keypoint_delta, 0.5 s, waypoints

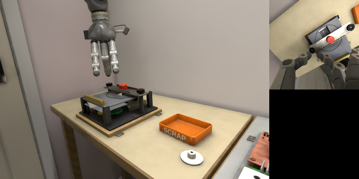R -110 73 615, 4 100 -1, 13 -1 -99, 16, tips 0 -20 176, 30 121 160, 0 18 178, -30 121 160. Camera 1028, -2 25 97, 100 7 0

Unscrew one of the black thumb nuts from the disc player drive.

R496512509521499493476499492t500499500i500504496m500501500r500504496
